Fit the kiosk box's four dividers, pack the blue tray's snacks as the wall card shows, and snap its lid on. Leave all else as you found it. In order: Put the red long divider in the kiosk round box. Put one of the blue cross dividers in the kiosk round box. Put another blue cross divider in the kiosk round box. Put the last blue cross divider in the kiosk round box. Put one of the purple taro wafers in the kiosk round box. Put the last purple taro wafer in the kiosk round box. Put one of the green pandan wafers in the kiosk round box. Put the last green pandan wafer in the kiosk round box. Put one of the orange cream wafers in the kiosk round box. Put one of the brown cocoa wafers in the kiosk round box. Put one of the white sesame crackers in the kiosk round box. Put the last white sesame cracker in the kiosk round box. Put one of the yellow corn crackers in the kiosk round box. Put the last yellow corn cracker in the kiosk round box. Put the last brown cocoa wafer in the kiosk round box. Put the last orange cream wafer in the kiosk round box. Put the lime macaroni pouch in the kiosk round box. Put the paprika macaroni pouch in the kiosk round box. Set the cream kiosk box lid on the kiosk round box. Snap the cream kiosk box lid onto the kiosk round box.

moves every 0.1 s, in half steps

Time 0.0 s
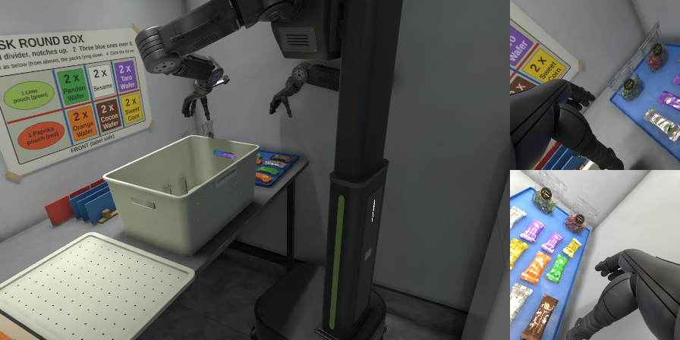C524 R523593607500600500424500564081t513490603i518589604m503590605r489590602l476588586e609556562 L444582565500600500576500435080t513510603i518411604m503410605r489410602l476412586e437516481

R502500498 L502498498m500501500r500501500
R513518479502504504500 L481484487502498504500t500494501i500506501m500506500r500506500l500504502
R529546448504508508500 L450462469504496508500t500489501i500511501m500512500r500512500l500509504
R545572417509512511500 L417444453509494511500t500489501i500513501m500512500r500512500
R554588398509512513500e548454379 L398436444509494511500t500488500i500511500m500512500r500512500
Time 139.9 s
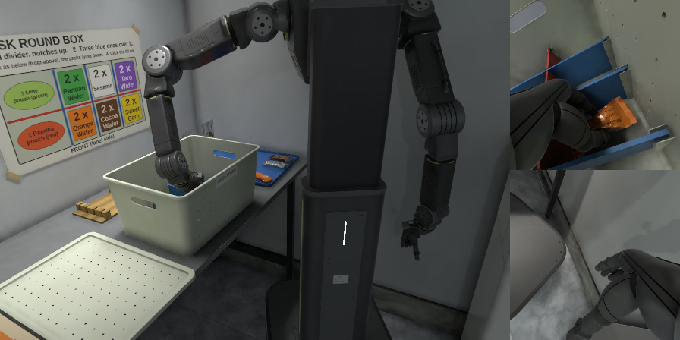C524 R625684488501598479496521598081t513490603i518589604m503590605r489590602l476588586e619564470 L456636481516597481468486406009t513476604i513445606m506463561r491466554l482467549e432529507

Lt500506500i500493500
Lt500506500
hold
L500498502t500502500
hold
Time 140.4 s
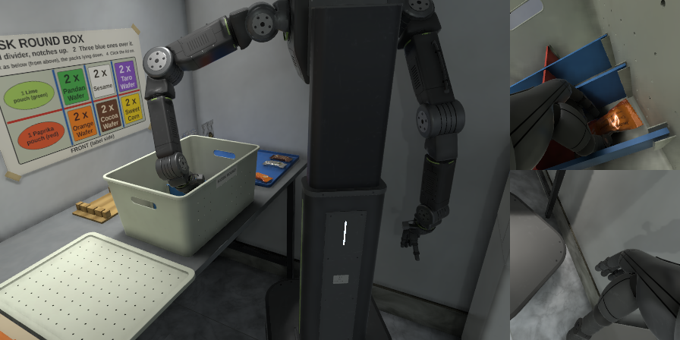C524 R625684488501598479496521598081t513490603i518589604m503590605r489590602l476588586e619564470 L456636481515597481468486406019t513483604i513439606m506463562r491466555l482467550e433530507

hold
hold
hold
hold
L502478502t500497500i500503500
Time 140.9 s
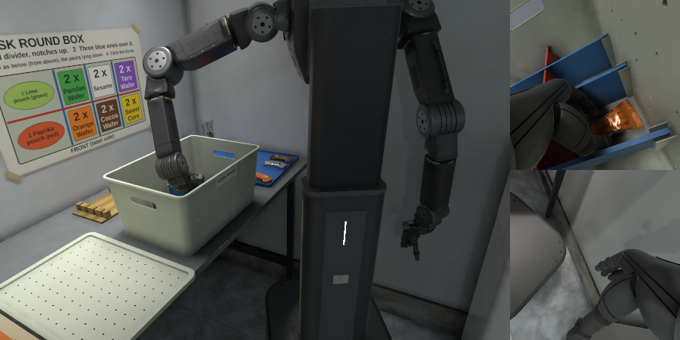C524 R625684488501598479496521598081t513490603i518589604m503590605r489590602l476588586e619564470 L456636481515597481468486406019t513483604i513439606m506463562r491466555l482467550e432530507

L502454500i500505499e483450491
L502416500t500497500m500500498r500500499l501500499e475412484
L502386500t500499500m499500500r500500501l501500500
L502364502i500499500m500500501
L502354504r500500501l500500501
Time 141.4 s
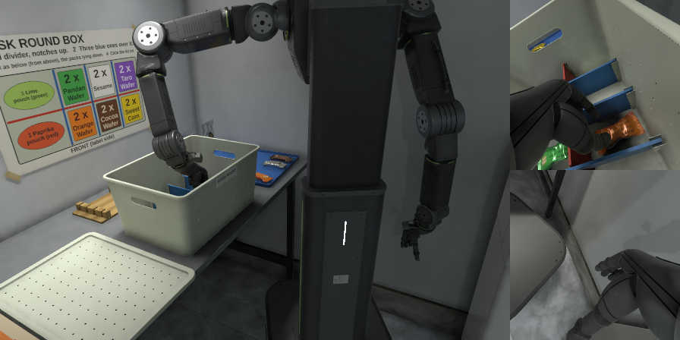C524 R625684488501598479496521598081t513490603i518589604m503590605r489590602l476588586e619564470 L456618480515597480468486406014t513480604i513443605m505463562r491466556l482467550e428513505

L502352504
L504358504
L504396502e510394497
L504440502e511432485
L502476502e510462471
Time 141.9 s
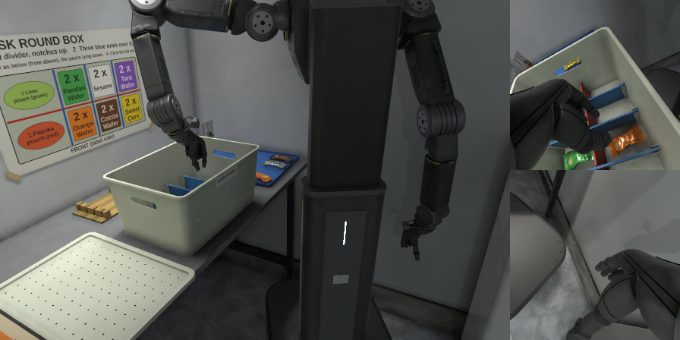C524 R625684488501598479496521598081t513490603i518589604m503590605r489590602l476588586e619564470 L456596481515597480468486406014t513480604i513442605m506463563r491466556l482467550e429489504

Lt500501500i500498500e508476469
L503472512t500507500i500493500
L506436528t500512500i500488500
L508420560502502502500t500512500i500489500
L512434595
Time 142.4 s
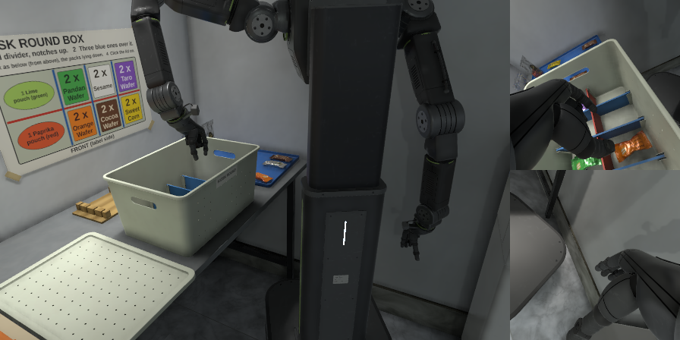C524 R625684488501598479496521598081t513490603i518589604m503590605r489590602l476588586e619564470 L457588486514597481468486406031t513491604i513430605m506463563r491466556l482467550e432477500

L514460625504506502500
L515482641504506502500
L513492647506506502500
L513496649506504504500
L515498649506504504500
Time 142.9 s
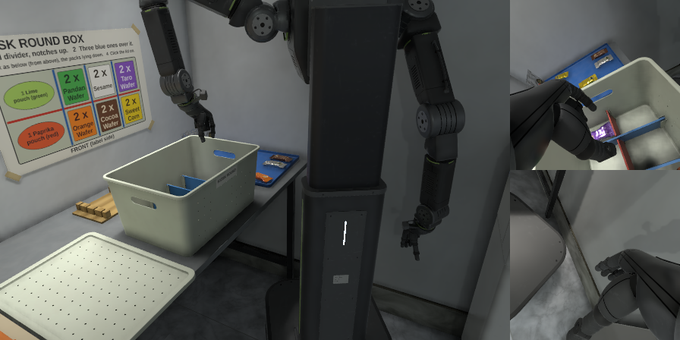C524 R625684488501598479496521598081t513490603i518589604m503590605r489590602l476588586e619564470 L459584513512598482465488407034t513493604i513429605m506463563r491466556l482467550e436466502

L515498649506506504500
L519498649506506504500
L519498649506506504500
L529498648506504504500
L539498646506504502500e471596452
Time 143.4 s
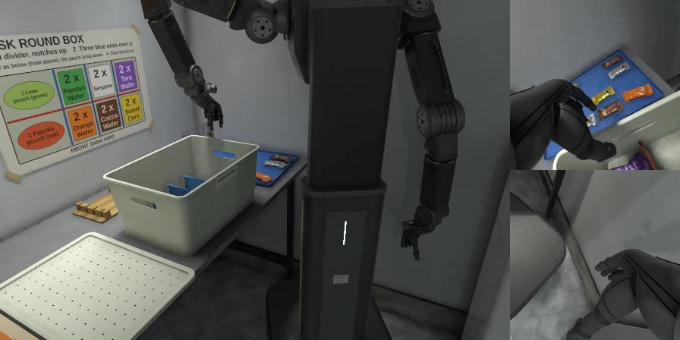C524 R625684488501598479496521598081t513490603i518589604m503590605r489590602l476588586e619564470 L463585542509598485462489408034t513493604i513429605m506463563r491466556l482467550e434471501

L553496641508506501500e470624462
L565496636508506503500e468626500
L576496629508506505500
L588496623506504506500
L599496614506504506500
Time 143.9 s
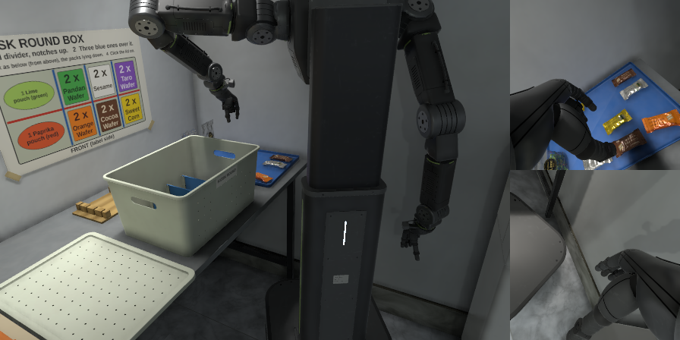C524 R625684488501598479496521598081t513490603i518589604m503590605r489590602l476588586e619564470 L477585567507599488458492410034t513493604i513429605m506463563r491466556l482467550e428494501

L607496606506504504500
L615498601508504503500
L616498597508504503500
L618500595508504503500
L618502593506506504500
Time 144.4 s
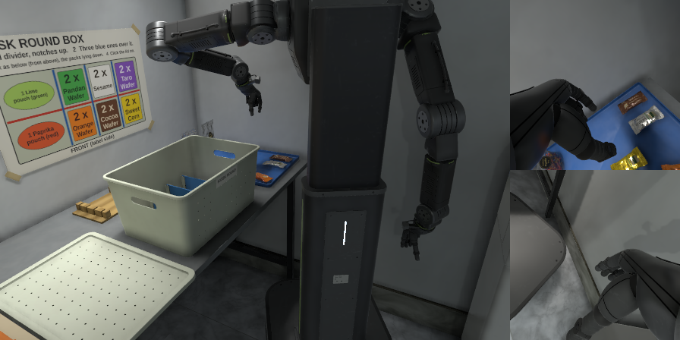C524 R625684488501598479496521598081t513490603i518589604m503590605r489590602l476588586e619564470 L499585587504600492456495410034t513493604i513429605m506463563r491466556l482467550e429513524

L616512591506506504500
L614528589506506504500e566576624
L603554580508506501500e575574610
L588582569508506503500
L567608550508508503500
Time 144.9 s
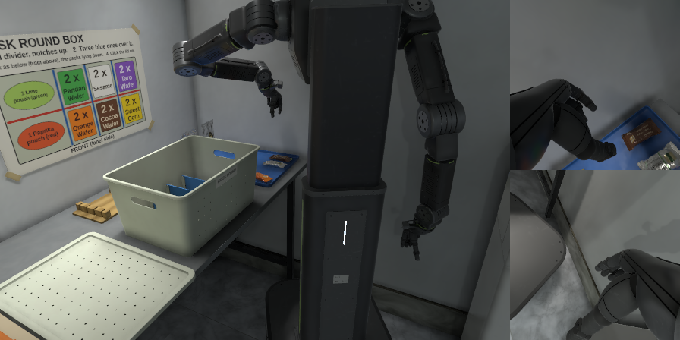C524 R625684488501598479496521598081t513490603i518589604m503590605r489590602l476588586e619564470 L519593603502600496452497412034t513493604i513429605m506463563r491466556l482467550e442529548

L546628531
L525642514506506502500
L512648503506506502500
L504622496
L500580494504504502500
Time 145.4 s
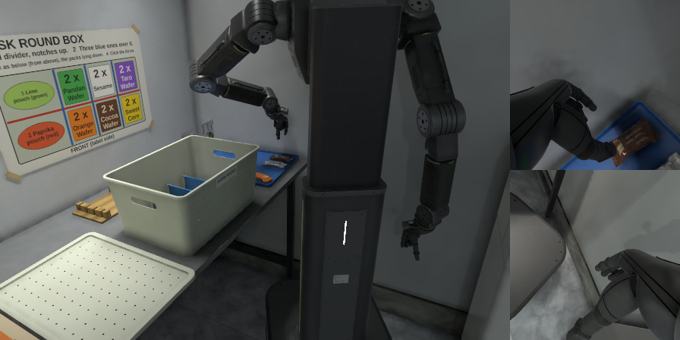C524 R625684488501598479496521598081t513490603i518589604m503590605r489590602l476588586e619564470 L524619607500600499449499414034t513493604i513429605m506463563r491466556l482467550e453543552

hold
hold
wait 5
L500500498
hold
hold
